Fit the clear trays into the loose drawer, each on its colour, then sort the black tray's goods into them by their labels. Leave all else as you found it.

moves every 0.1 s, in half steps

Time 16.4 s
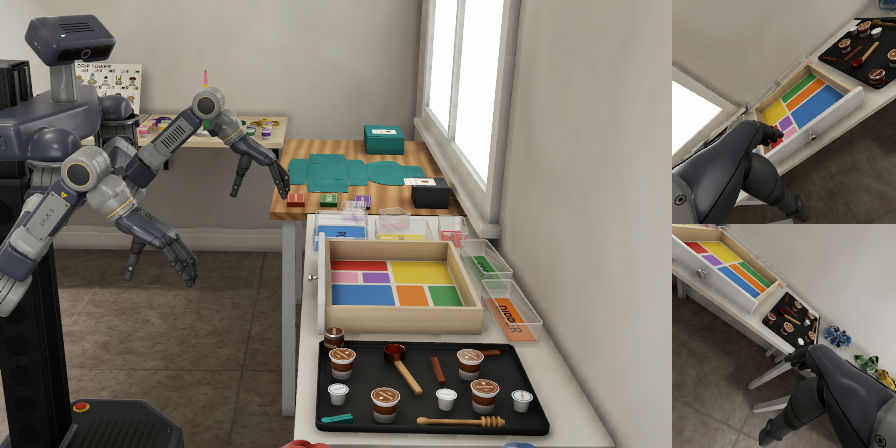C519 R418634575500600500600500498096t515488623i521606624m504606625r487607622l472604602e343641577 L456624675500600500400500502096t515512623i521394624m504394625r487393622l472396602e374625679

R498498501 L498498501
R498494501 L498494501
R498482501e500484500 L497482503e500482500
R499466504e500468500 L499466504e500466500
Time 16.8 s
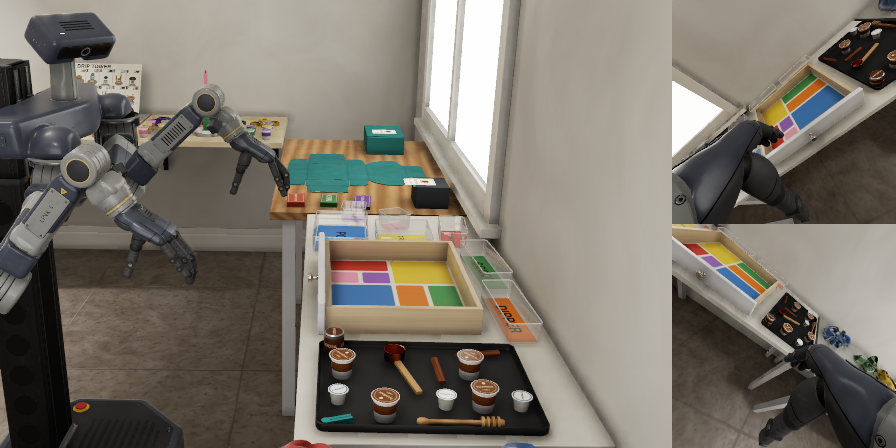C519 R418632575500600500600500498096t515488623i521606624m504606625r487607622l472604602e343639576 L456622675500600500400500502096t515512623i521394624m504394625r487393622l472396602e374624679

R497452503e502456499 L497452503e502456500
R497448503e505454497 L497448503e504454501
R500454502e502458499 L500456502e502458500
R500458502e500460500 L500460502e500462500
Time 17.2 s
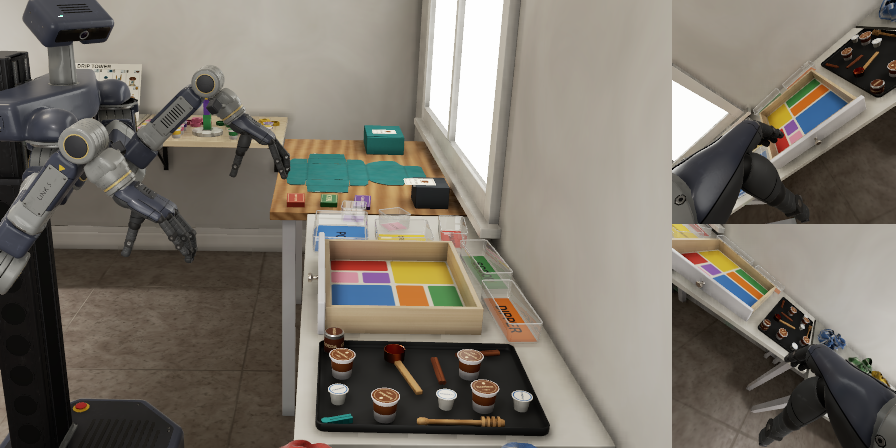C519 R418621575500600500600500498096t515488623i521606624m504606625r487607622l472604602e343629576 L456611675500600500400500502096t515512623i521394624m504394625r487393622l472396602e374614679

R498460501e500462502 L498462501e500462500
R498458501e500460502 L498458501e500460500
R497460503e498460501 L498460501e498460500
R497468503e497468503 L497470503e496466501
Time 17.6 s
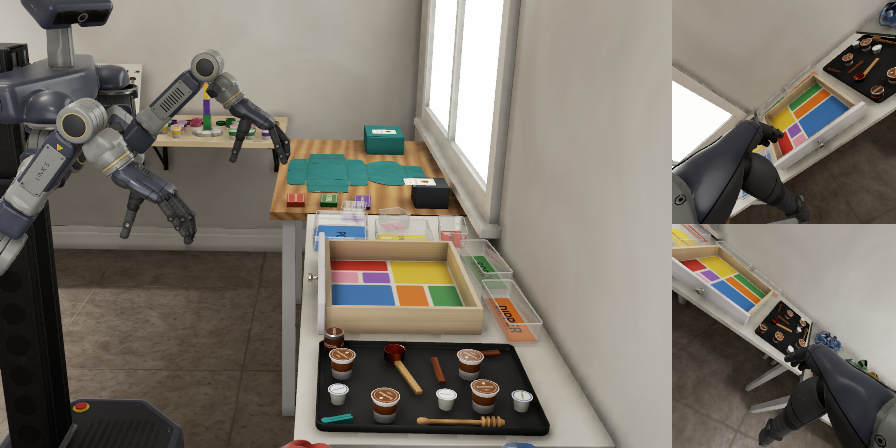C519 R418613575500600500600500498096t515488623i521606624m504606625r487607622l472604602e343620576 L456603675500600500400500502096t515512623i521394624m504394625r487393622l472396602e374605679

R498484501e499484504 L497486503
hold
hold
L498496501
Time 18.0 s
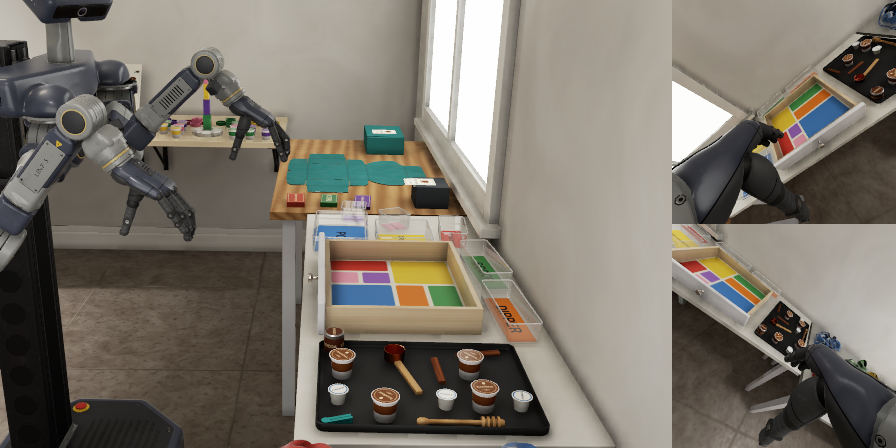C519 R418612575500600500600500498096t515488623i521606624m504606625r487607622l472604602e343618577 L456602675500600500400500502096t515512623i521394624m504394625r487393622l472396602e374603679

hold
hold
B503498500
B509495500
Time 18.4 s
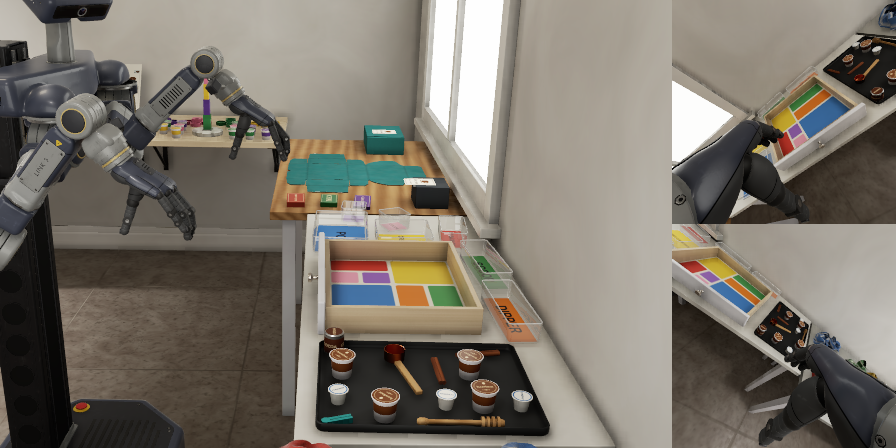C519 R419611574500600500600500498096t515488623i521606624m504606625r487607622l472604602e343618576 L456601675500600500400500502096t515512623i521394624m504394625r487393622l472396602e374603679

B516490501
B524486501
B531481501
B537478501
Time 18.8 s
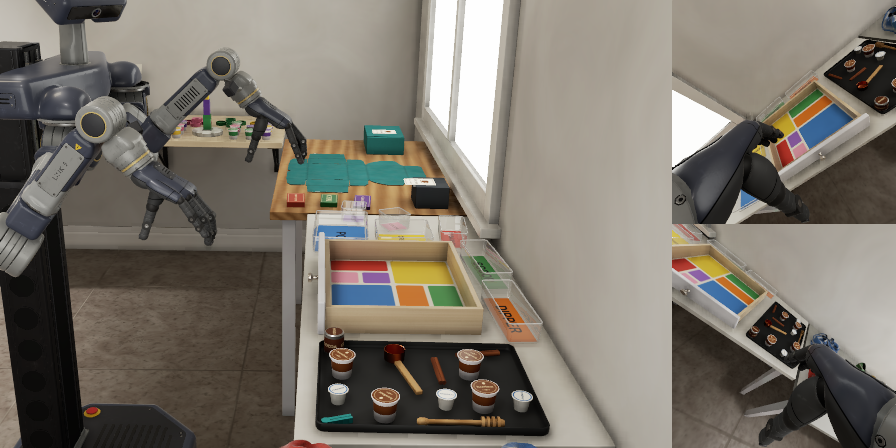C519 R428612569500600500600500499096t515488623i521606624m504606625r487607622l472604602e353618570 L466601669500600500400500502096t515512623i521394624m504394625r487393622l472396602e384603673

B542475501
R499498504 B547472502
B551469502
B554467502
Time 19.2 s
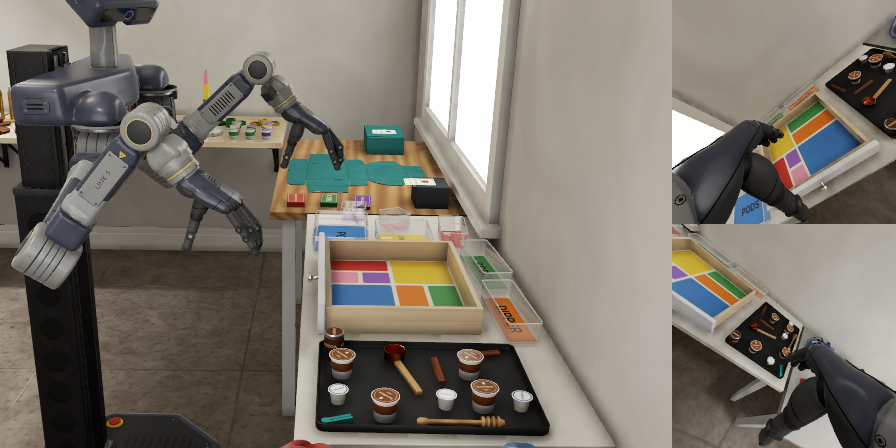C519 R453612555500600500600500499096t515488623i521606624m504606625r487607622l472604602e374618558 L489602656500600500400500501096t515512623i521394624m504394625r487393622l472396602e405603661

B556466502
B558465502
B559464502
B559465502
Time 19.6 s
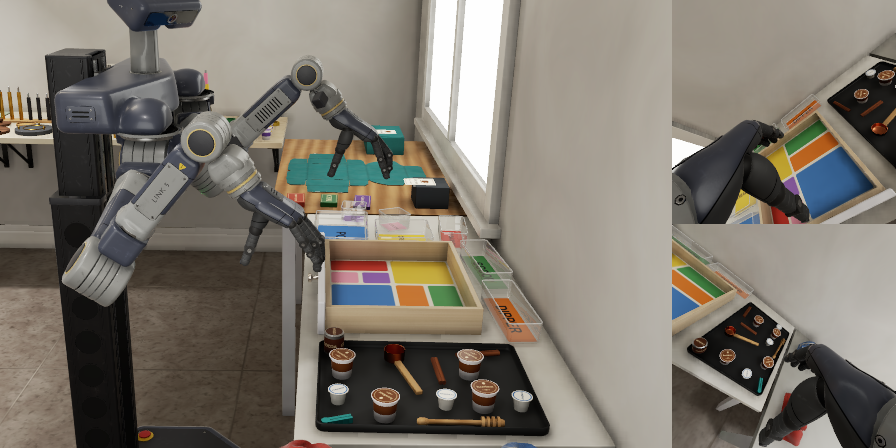C519 R480612539500600500600500500096t515488623i521606624m504606625r487607622l472604602e401618542 L516602640500600500400500500096t515512623i521394624m504394625r487393622l472396602e430603645

B557466502
L497498503 B555467502
B551469501
B547471501
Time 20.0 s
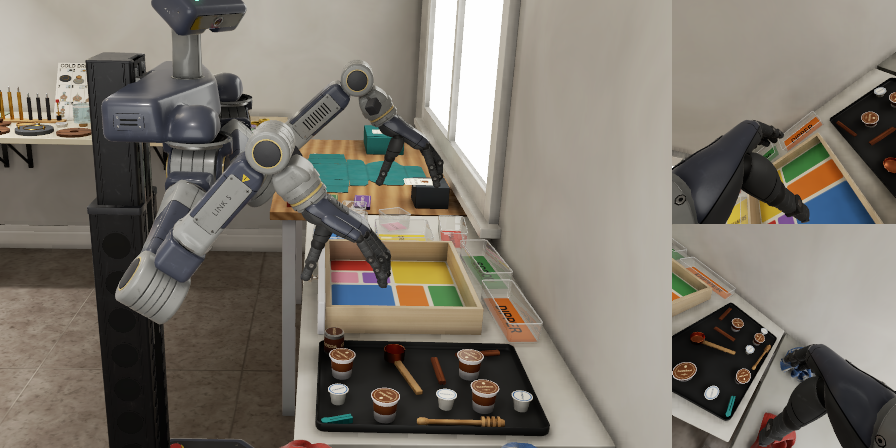C519 R504612525500600500600500500096t515488623i521606624m504606625r487607622l472604602e426618527 L540602626500600500400500500096t515512623i521394624m504394625r487393622l472396602e455603630

B543474501
B538477502
B532481501
B525485501
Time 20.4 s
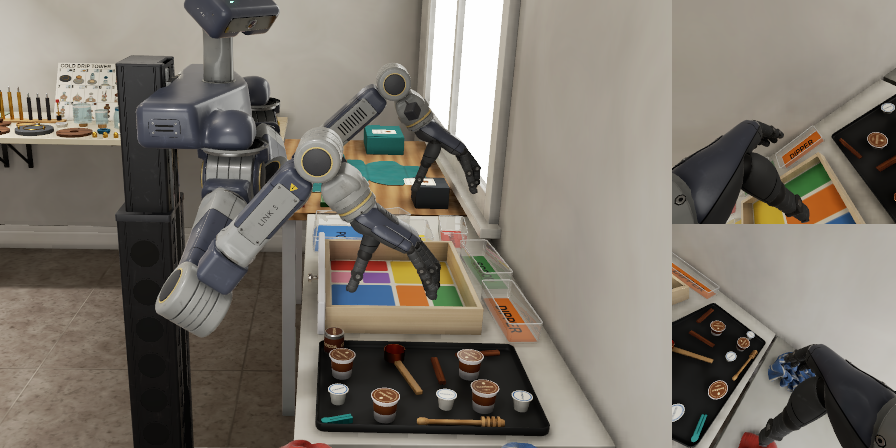C519 R521612516500600500600500501096t515488623i521606624m504606625r487607622l472604602e443618517 L556602617500600501400500500096t515512623i521394624m504394625r487393622l472396602e472603620

B518489501
B511493501
hold
hold
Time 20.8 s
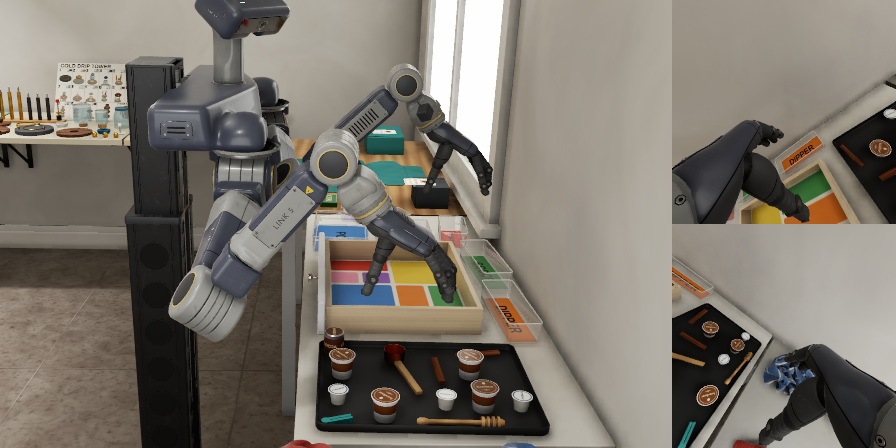C519 R525612514500600500600500501096t515488623i521606624m504606625r487607622l472604602e449618514 L560602615500600500400500499096t515512623i521394624m504394625r487393622l472396602e478603617

B500500500
hold
L506500501
L509498504500502500500
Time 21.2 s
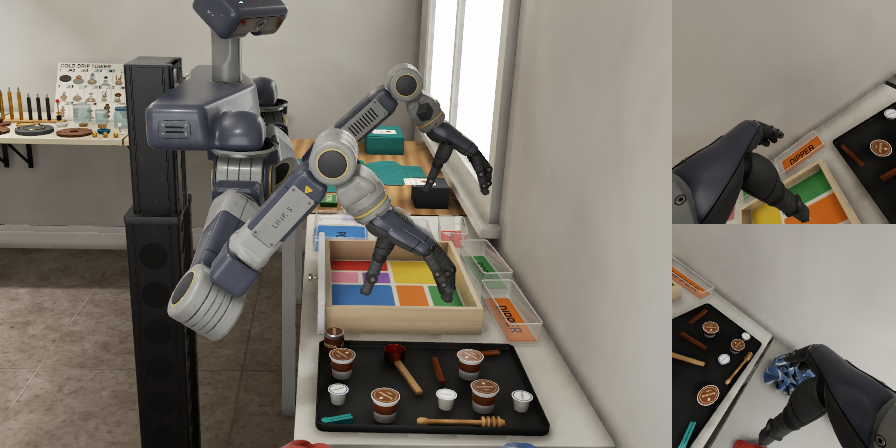C519 R525612514500600500600500501096t515488623i521606624m504606625r487607622l472604602e449618514 L561602615500600501400500499096t515512623i521394624m504394625r487393622l472396602e478602617

L512494509e519502507
L515490514500504498500e528506511
L520490518501504496500e532502512
L528490521501506496500e535502515
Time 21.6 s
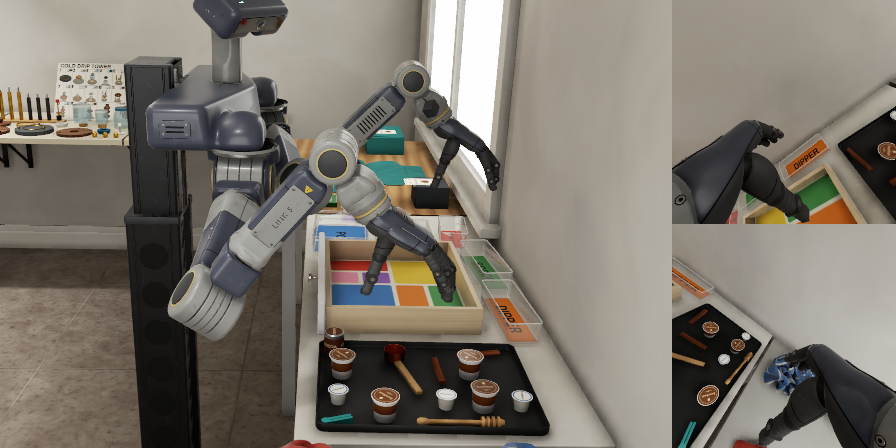C519 R525612514500600500600500501096t515488623i521606624m504606625r487607622l472604602e449618514 L565600618501600501400501503096t515512623i521394624m504394625r487393622l472396602e483603619

L533488525500506498500e543500519
L536488530500508498500e549502525
L539488535503508497500e552504530
L541488541505508497500e557506537
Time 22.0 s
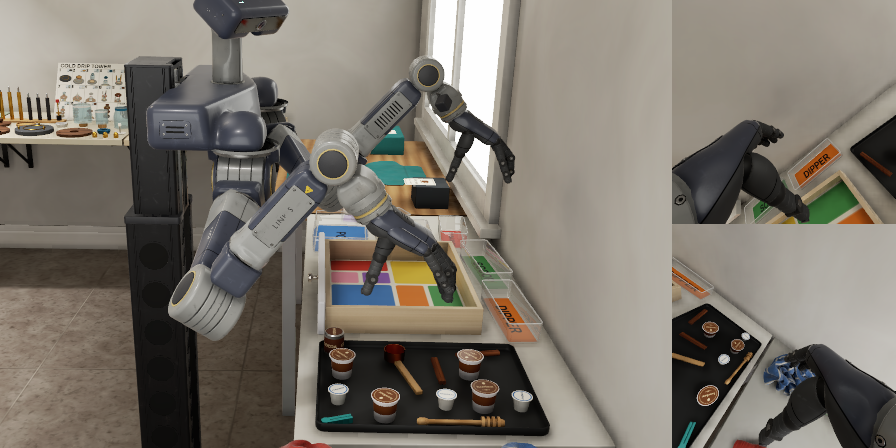C519 R525612514500600500600500501096t515488623i521606624m504606625r487607622l472604602e449618514 L574597625503600503400503508096t515512623i521394624m504394625r487393622l472396602e494603624

L542490546505510497500e560504542
L544492553505512497500e560506548
L544494561506512500500e562506557
L544498569508512500500e562508565
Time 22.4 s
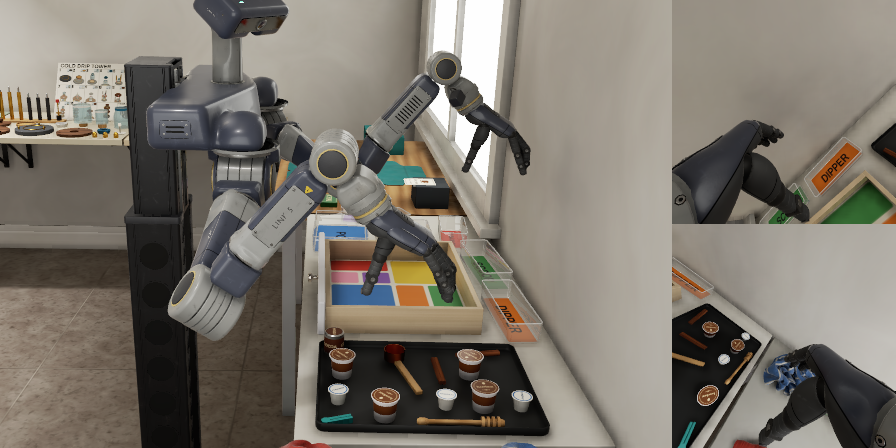C519 R525612514500600500600500501096t515488623i521606624m504606625r487607622l472604602e449618514 L585596637504600508402503517096t515512623i521394624m504394625r487393622l472396602e507604635

L543502575508512502500e560504571
L541504583509514504500e557504578
L537508592511514505500e553502584
L532514601511514507500e547506592
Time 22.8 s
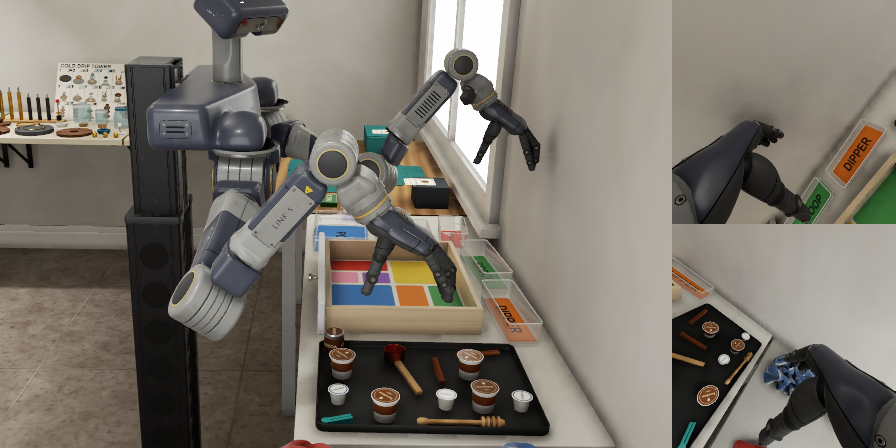C519 R525612514500600500600500501096t515488623i521606624m504606625r487607622l472604602e449618514 L594598656502599516404497528096t515512623i521394624m504394625r487393622l472396602e520605652

L526520608508514508500e542506602
L519524614508512510500e536506610
L511526620507512512500e525506612
L503530627505512514500e515504611
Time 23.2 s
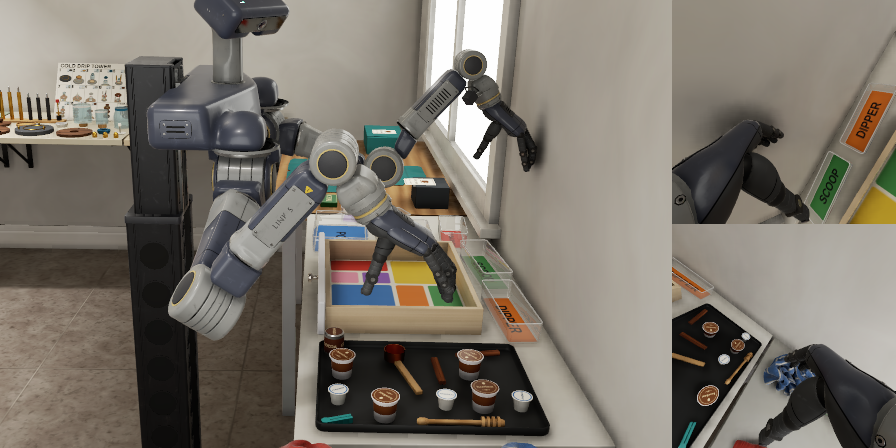C519 R525612514500600500600500501096t515488623i521606624m504606625r487607622l472604602e449618514 L598604682495597522408487537096t515512623i521394624m504394625r487393622l472396602e528607676

L494528630503512513500e506502613
L485526632501512513500e496502614
L479522631500512508500e487500616
L471516629499512504500e477500614
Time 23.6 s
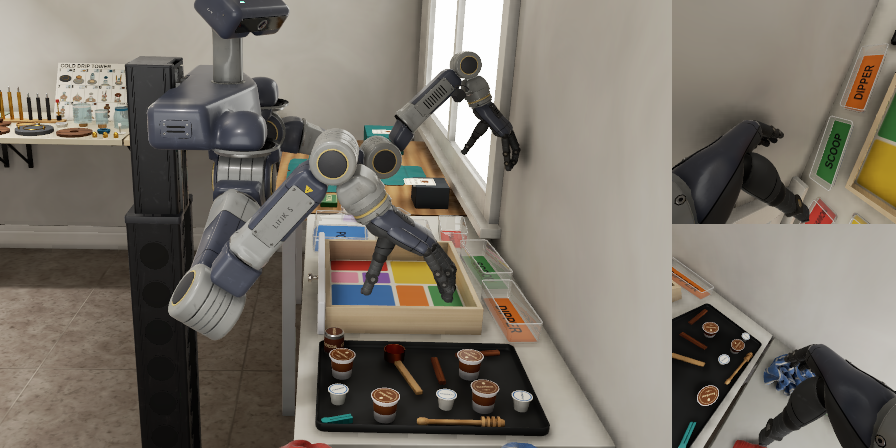C519 R525612514500600500600500501096t515488623i521606624m504606625r487607622l472604602e449618514 L594609711489596524413479545096t515512623i521394624m504394625r487393622l472396602e527608702

L464514625500512502500e466502609
L459510620498512501500e457498605
L455508614496510499500e450496601
L448510607496510499500e443496593
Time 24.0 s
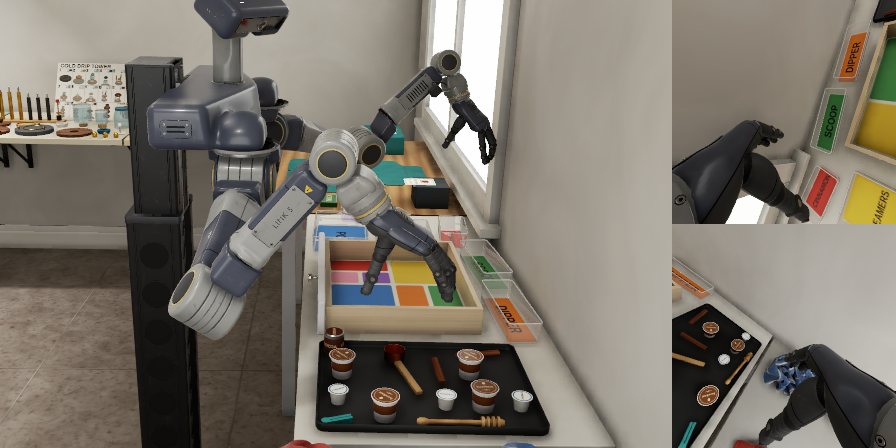C519 R525612514500600500600500501096t515488623i521606624m504606625r487607622l472604602e449618514 L585612737491597524417479552096t515512623i521394624m504394625r487393622l472396602e518607725

L442512599496510499500e437496587
L437512593494508499500e430496579
L433514586492508498500e426496572
L429516577492506498500e429498562
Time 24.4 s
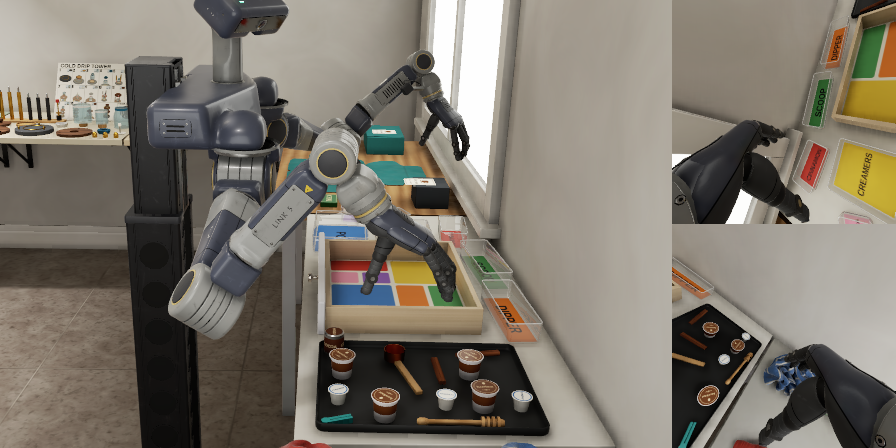C519 R525612514500600500600500501096t515488623i521606624m504606625r487607622l472604602e449618514 L571615757493598520421482559096t515512623i521394624m504394625r487393622l472396602e503607743

L428516571492506500500e429496552
L429516562490504499500e427496545
L430514555490502498500e426494541
L432514549490502498500e430496532
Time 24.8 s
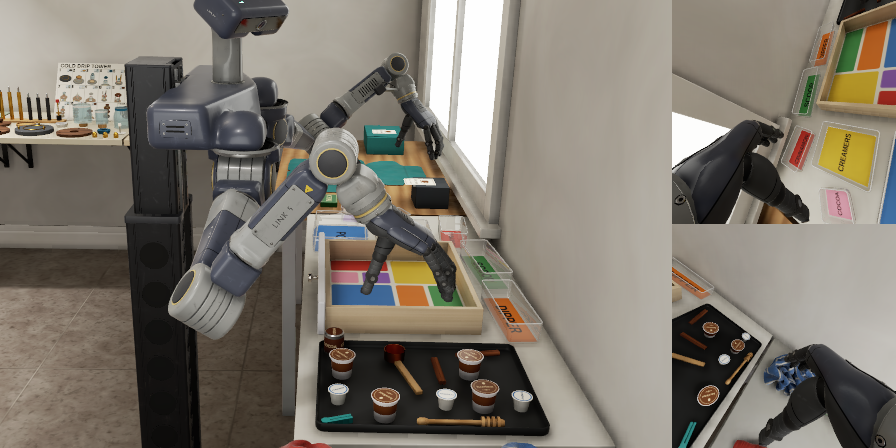C519 R525612514500600500600500501096t515488623i521606624m504606625r487607622l472604602e449618514 L556619770495599513422488562096t515512623i521394624m504394625r487393622l472396602e486606754

L433514543490502498500e438496526
L439512536490502498500e439496520
L443510531490500498500e444494517
L448508526491500496500e451496512
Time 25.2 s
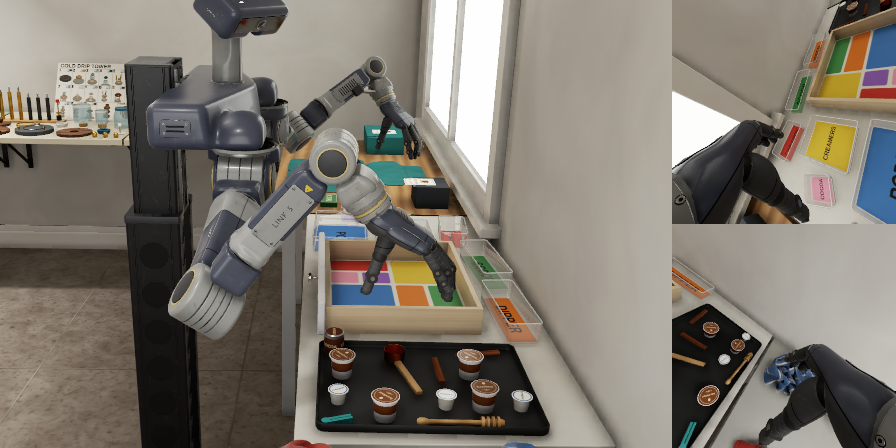C519 R525612514500600500600500501096t515488623i521606624m504606625r487607622l472604602e449618514 L543622778497600506423494563096t515512623i521394624m504394625r487393622l472396602e472606759

L455508522493500496500e457498508
L461506517494498499500e464498505
L466504512494498499500e470498505
L475504508495500497500e477500502
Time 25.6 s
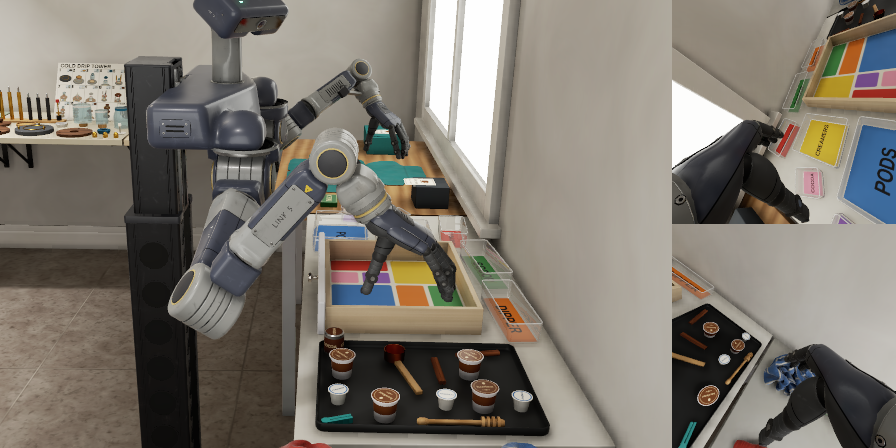C519 R525612514500600500600500501096t515488623i521606624m504606625r487607622l472604602e449618514 L535623781499600501422499563096t515512623i521394624m504394625r487393622l472396602e463605760

L482502506e485498502
L489500503
hold
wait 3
L496498499
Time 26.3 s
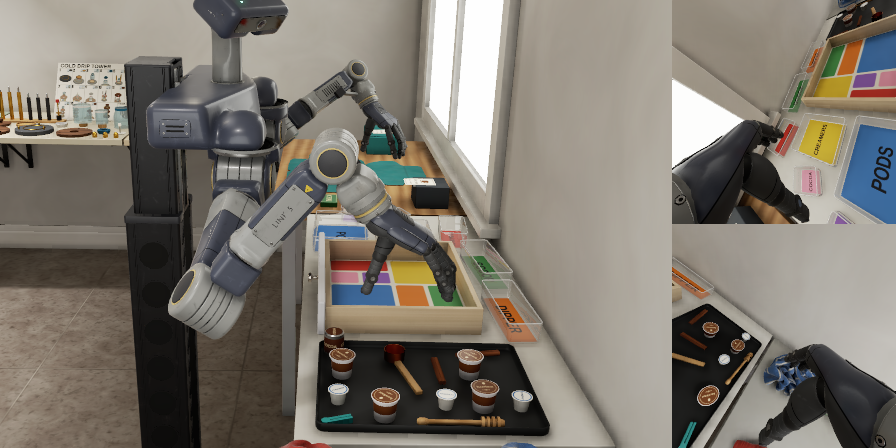C519 R525612514500600500600500501096t515488623i521606624m504606625r487607622l472604602e449618514 L534624782500600500422500563096t515512623i521394624m504394625r487393622l472396602e461605761

hold
L496498499
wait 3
Lr500501500
Li501500500m501500500r500518501l500505503
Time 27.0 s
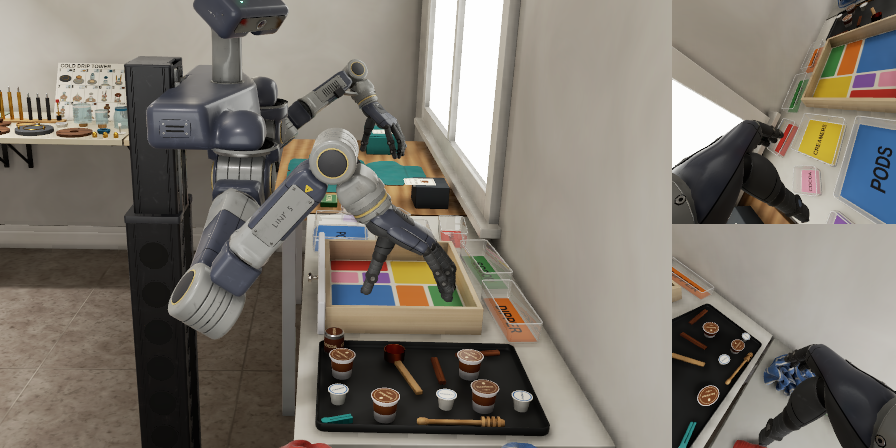C519 R525612514500600500600500501096t515488623i521606624m504606625r487607622l472604602e449618514 L534623782500600500422500563096t515512623i521394624m504394625r487393622l472396602e461605761

Li502500500r501548490l503533506
Li502500500m502500500r502562461l507560489
Lr502542450l507555459
Lr501515460l502527455
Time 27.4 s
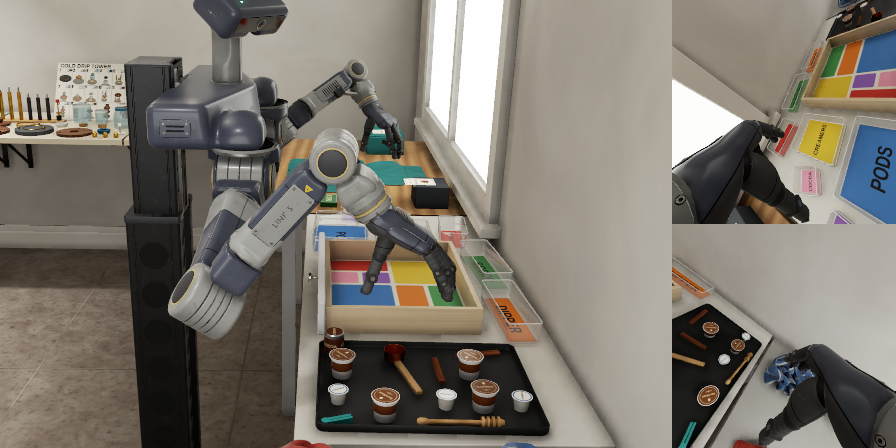C519 R525612514500600500600500501096t515488623i521606624m504606625r487607622l472604602e449618514 L534623782500600500422500563096t515512623i523394624m506394625r489459585l478457589e461605761

Ll501504474
Ll500500493
Lt500497501i500506501m500503500r501500497l501500496
L492498500500506502500t500489501i500515501m500512500
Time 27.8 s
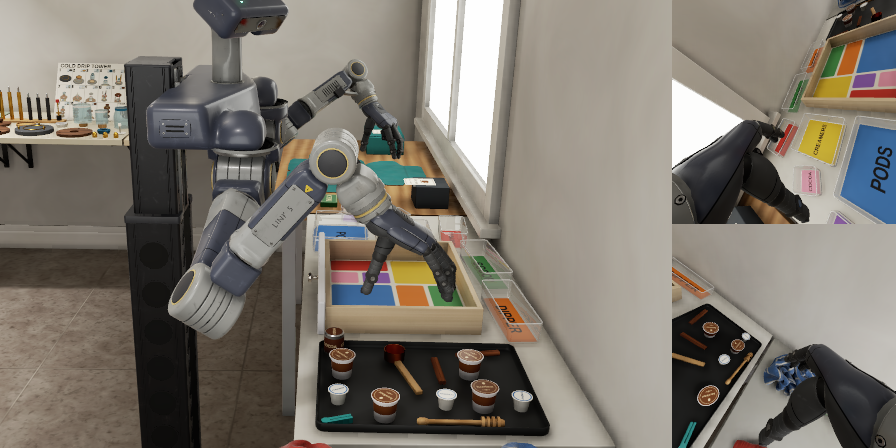C519 R525612514500600500600500501096t515488623i521606624m504606625r487607622l472604602e449618514 L534623782500600500422500563096t515512623i523396625m506395625r490460567l478462562e461605761

L483498502501516502500t500488501i501514501m500512500r500500499
L474500504503526503500t500488500i501511500m500512500
L467500506505532505500t500489500i500511500m500512500e499474504
L464498505507534506500t500487500i500511500m500512500e492462508
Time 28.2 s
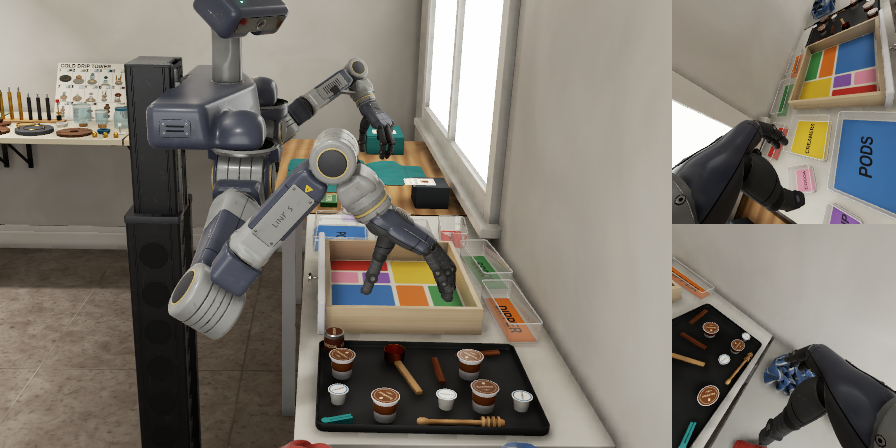C519 R525612514500600500600500501096t515488623i521606624m504606625r487607622l472604602e449618514 L529624783497600503435496576068t515496624i524414626m506411625r490460566l479461560e461602761

L463498507507536506500t500487500i500511500m500512500e486458505
L463498507507536504500t500489500i500512500m500512500e486458505
L464498505507536504500t500490500i500513500m500512500e486454505
L464500505507536504500t500491500i500513500m500512500e485458502
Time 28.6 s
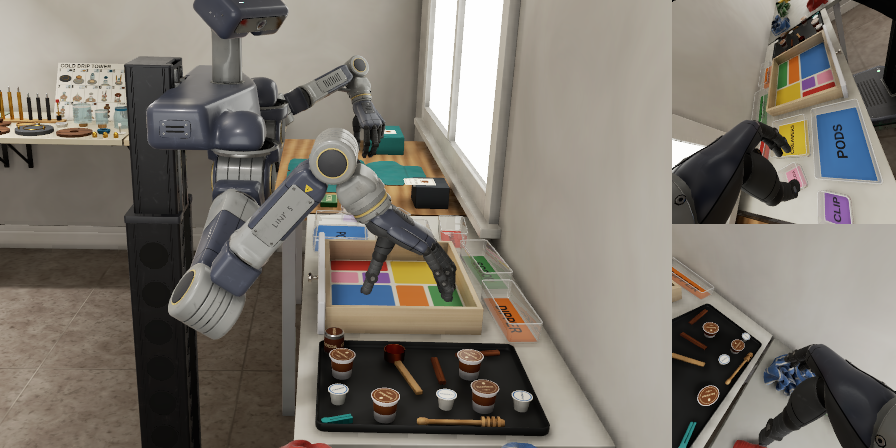C519 R525612514500600500600500501096t515488623i521606624m504606625r487607622l472604602e449618514 L521623784496599510459489590038t515481625i524430626m506427625r490460566l479461560e458592763

Re502500500 L464498505507536504500t500490500i500507500m500511500e485462500
L464500505508536502500t500490500i500504500m500505500e487468501
L464504505508534502500t500496500m500504500e484468500
L464526505508534502500t500498500m500501500e478476498
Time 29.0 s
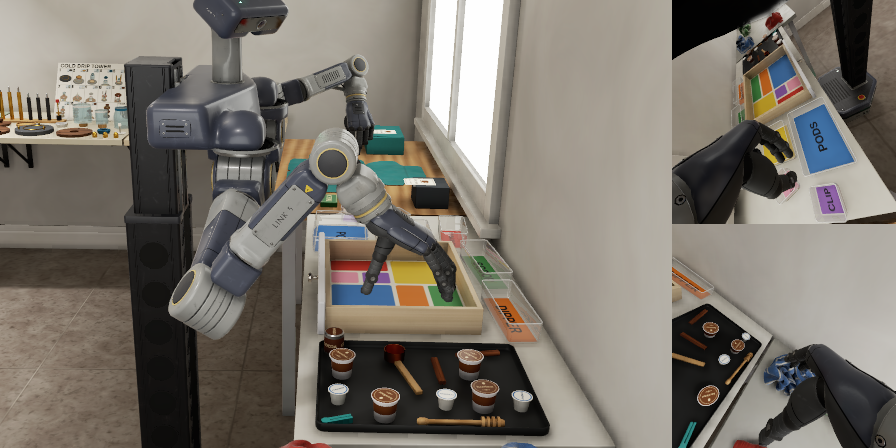C519 R525612514500600500600500501096t515488623i521606624m504606625r487607622l472604602e449618514 L514624786497599516482484597019t515471625i524438626m506436626r490460566l479461560e454585763

L466552506506532501500t500496499i499503499m500504499r500500499l500499499e476488498
L474578504504522501500t500498500i500500499m500501500r500499500e480506499
L485598500502512499500r500499500e484526500
L494606500r500500501e491544502
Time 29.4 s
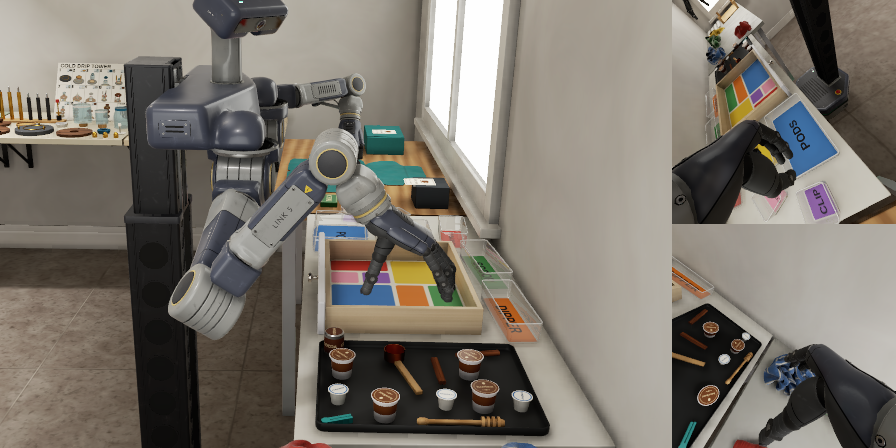C519 R525612514500600500600500501096t515488623i521606624m504606625r487607622l472604602e450619514 L508641787500598520502480598015t515468624i524439625m506439625r490459566l479461559e449586762

L498602500500502500500e504548501
L498584500
L498562500
L498534500
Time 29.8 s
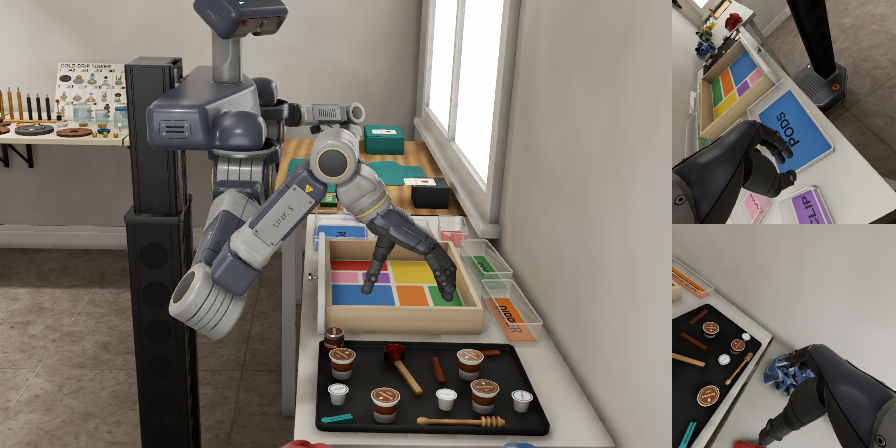C519 R525612514500600500600500501096t515488623i521606624m504606625r487607622l472604602e450619514 L508660787500598520503480598015t515469625i524438625m506439625r490460566l479461559e450595762

hold
L498500500
hold
hold
L498514501t500499500i500501501
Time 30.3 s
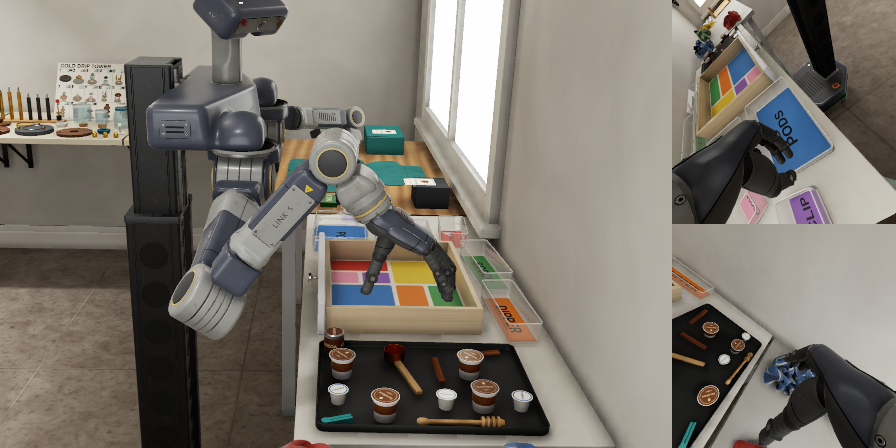C519 R525612514500600500600500501096t515488623i521606624m504606625r487607622l472604602e450619514 L508661787500598520503480598015t515469625i524438625m506439625r490460566l479461559e450596762

L498528501
L498536501500500498500
L500538502
L498536501
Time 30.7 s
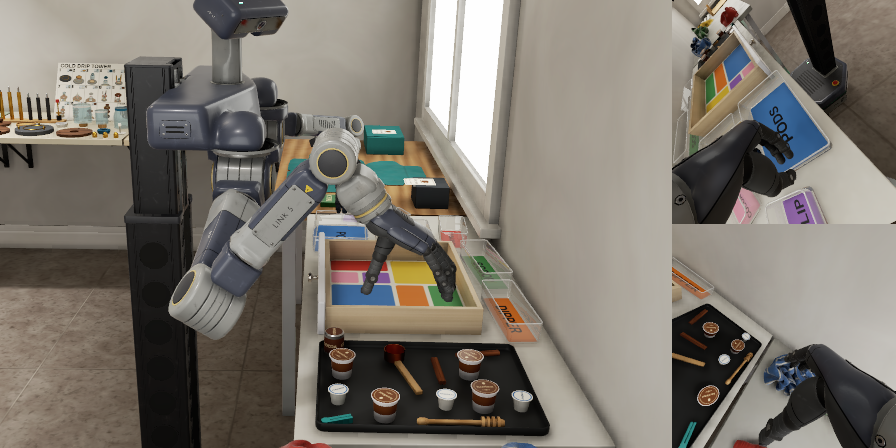C519 R525612514500600500600500501096t515488623i521606624m504606625r487607622l472604602e450619514 L508669788501598521503479598014t515468625i524439626m506439625r490460566l479461559e451601762

L498530500e503510497
L498516500
hold
hold
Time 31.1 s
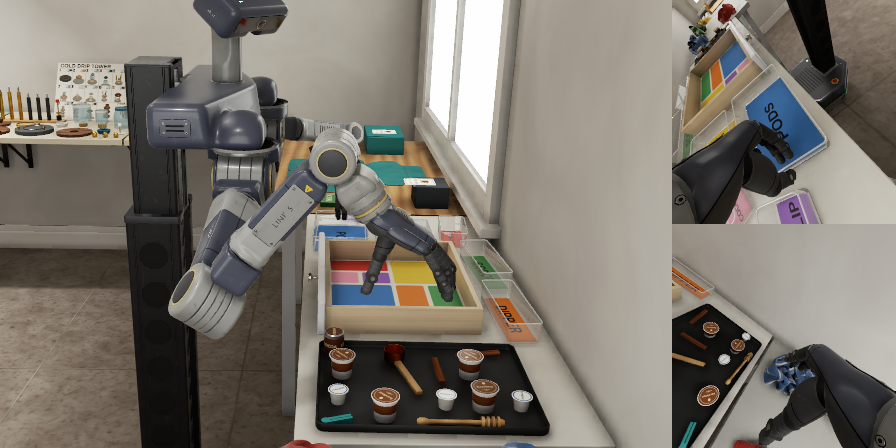C519 R525612514500600500600500501096t515488623i521606624m504606625r487607622l472604602e449618514 L508673788501598521503479598014t515468625i524439626m506439625r490460566l479461559e452602761

Lt500495500i500506500m500504500
Lt500494500i500507500m500505500
Lt500494500i500507500m500506500
Lt500500499i500506499m500506499
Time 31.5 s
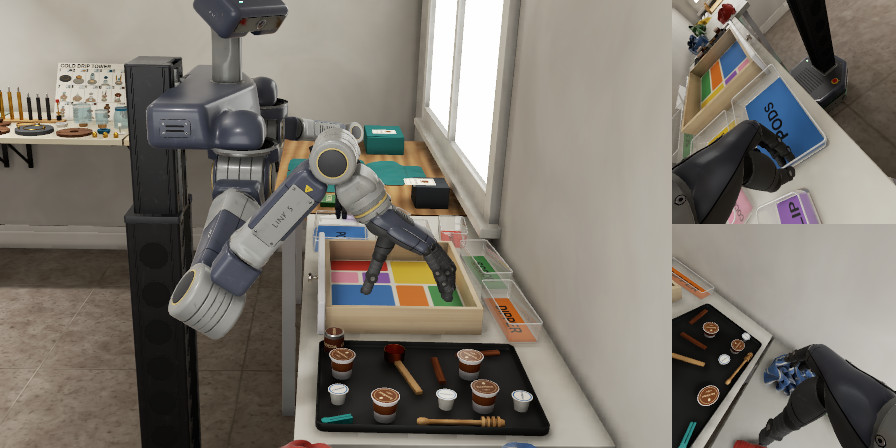C519 R525612514500600500600500501096t515488623i521606624m504606625r487607622l472604602e449618514 L508673788501598521503479598004t515463625i524445626m506443626r490460566l479461559e452602761

Lm500506499
Lt500491497i498506498m500503498r500500499
Lt503473490i497511495m499508495r500500497l500500498
Lt505460480i495517492m499514491
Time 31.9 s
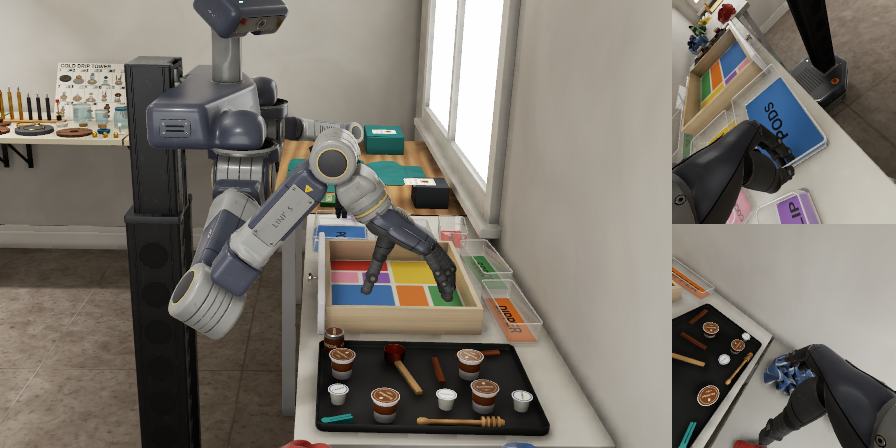C519 R525612514500600500600500501096t515488623i521606624m504606625r487607622l472604602e449618514 L508673788501598521503479598000t515461624i524448626m506448624r490460564l478460558e452602761

Lt506459476i494520489m499517489r500500497l501500497
L499496498t506461477i493521489r500500497
L499476498r500500497l501499498
L498450500r500500497l500500498
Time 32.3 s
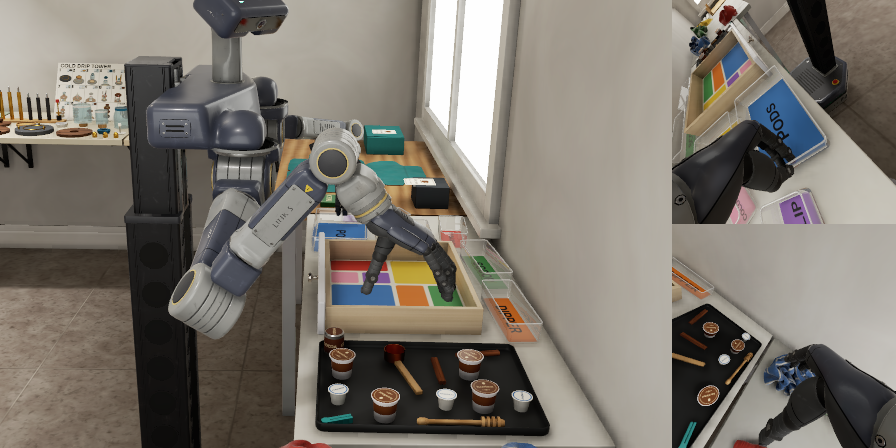C519 R525612514500600500600500501096t515488623i521606624m504606625r487607622l472604602e449618514 L508670787501598520503480598000t515460624i525448625m505448624r490460561l479460555e451601761

L498422500r500500497l500500498e492458506
L498402500e492446506
L498394500r500499497l500499498
L498392500
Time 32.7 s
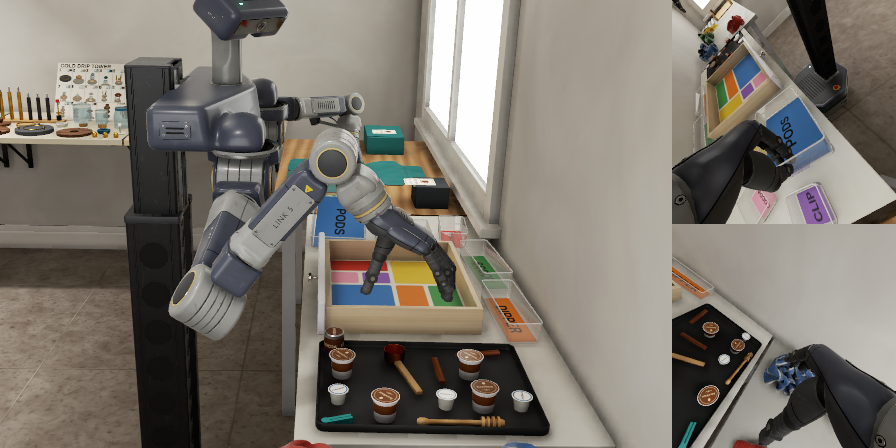C519 R525612514500600500600500501096t515488623i521606624m504606625r487607622l472604602e450619514 L508648788501598521503479598000t515459623i525448626m505447625r490459558l478459553e449591762

L498392500e504450501
L499392498t506464479i493522488m499520487r500499499l500499499e505440497
L500394492e508426494
L502400478498500501500e507426489
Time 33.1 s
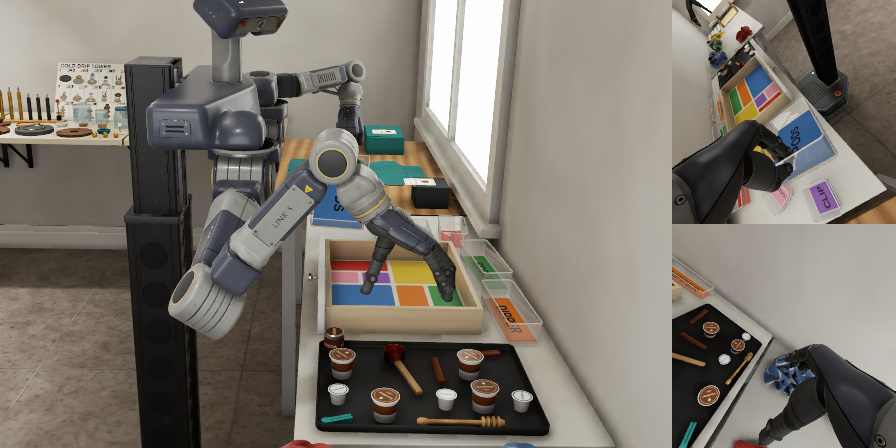C519 R525612514500600500600500501096t515488623i521606624m504606625r487607622l472604602e449619514 L508625787501598521503479598000t515457623i524447626m506445625r490459557l478458551e450578762

L504414452494498500500t506466480i494524488r499499499e496448491
L507436425487498501500e489482495
L509462409485498500500e484498498
L512484402485498500500e482502498
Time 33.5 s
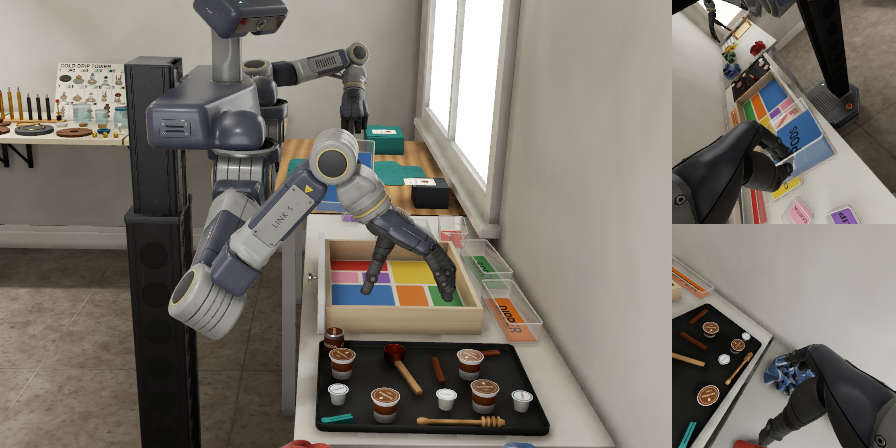C519 R525612514500600500600500501096t515488623i521606624m504606625r487607622l472604602e449618514 L510613769500599513502487599000t515457623i523447626m506446625r490458556l478458551e447571760

L513496398485500500500e485510500
L512500396484500500500i494524487m498522485r500499500e487512501
L512500396484498498500e489512501
L512500396484498498500e495516503
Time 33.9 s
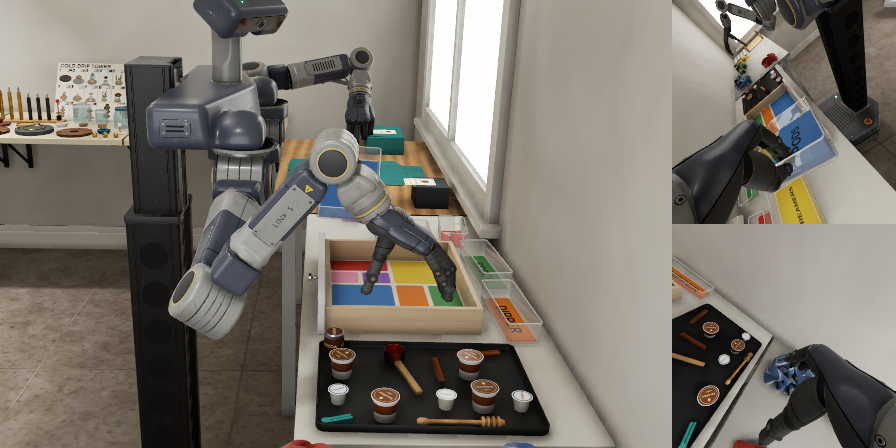C519 R525612514500600500600500501096t515488623i521606624m504606625r487607622l472604602e449618514 L513613746500600503501497600000t515458623i524447626m506445625r490457556l478458551e444572760

L514500396484498500500e505524505
L514500396484498500500e507524506
L514500396484498500500e511516505
L514500396482498499500e517512504
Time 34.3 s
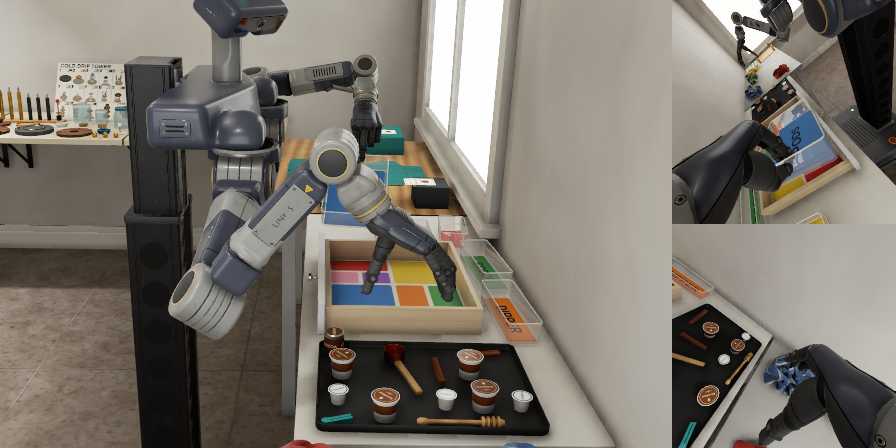C519 R525612514500600500600500501096t515488623i521606624m504606625r487607622l472604602e449618514 L516613725499600494500506600000t515458623i525447626m506445625r490457556l478458551e446576761

L514500396482498498500t506466481i493523488e525526506
L514500396484498498500e535546509
L514500396484498498500e541554508
L514502396484498498500e544542505
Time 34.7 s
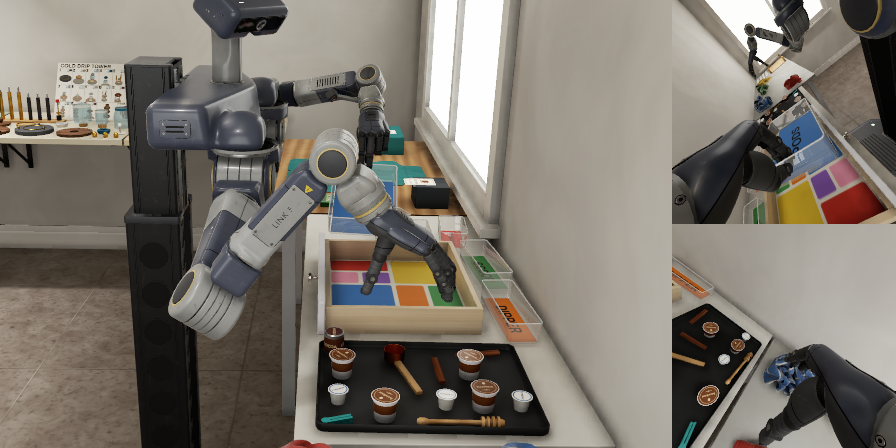C519 R525612514500600500600500501096t515488623i521606624m504606625r487607622l472604602e449619514 L520613699500598482499518598000t515458623i524447626m506446625r490457556l478458551e453583762

L513514400484498500500e545526501
L511530408484498500500e541530500
Re498500500 L510556428486498499500e531542500
L506576452e521550497
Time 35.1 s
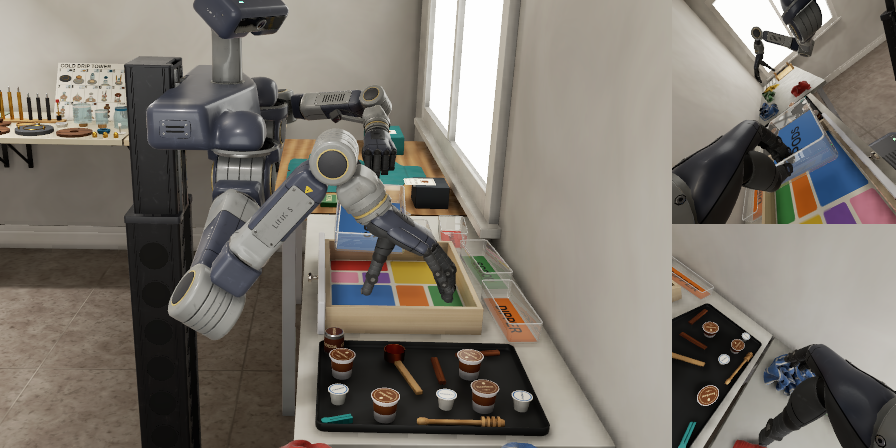C519 R525612514500600500600500501096t515488623i521606624m504606625r487607622l472604602e449618514 L522623681499596473498527596000t515458623i524447626m506446625r490457556l478458551e462590762

L502578476495500497500t506467481m498523484e505550497
L500570494e495542497
L500554500e497526497
L500538502
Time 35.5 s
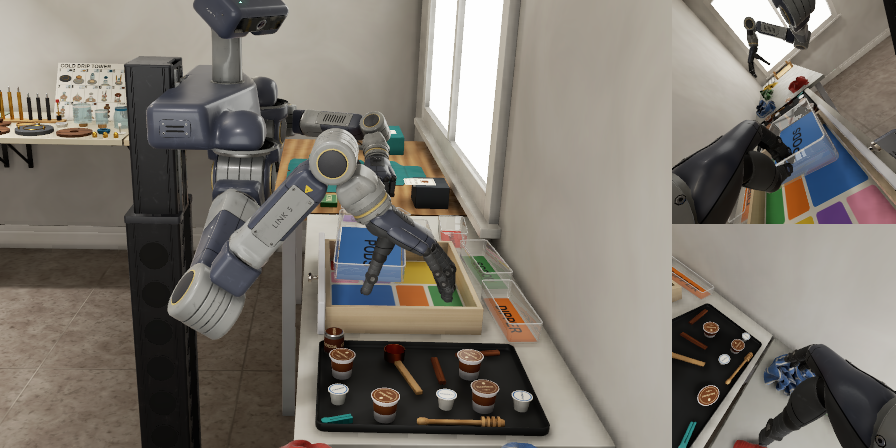C519 R525612514500600500600500501096t515488623i521606624m504606625r487607622l472604602e449618514 L523637679500596472499528596000t515458623i524447626m506446625r490457556l478458551e463598762

L498518501
L498504501
hold
hold
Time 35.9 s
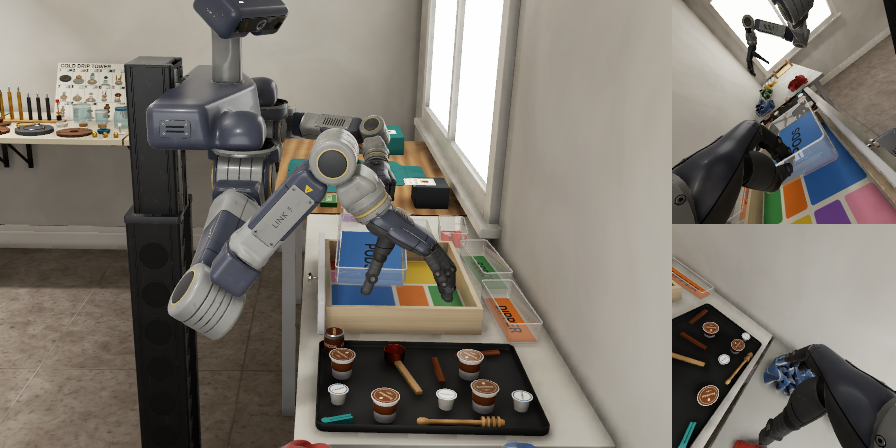C519 R525612514500600500600500501096t515488623i521606624m504606625r487607622l472604602e449618514 L522638679501596472499528596000t515458623i524447626m506446625r490457556l478458551e462599762

hold
Lt507467482m498523483
L498502501498498501500
L495518503498496501500
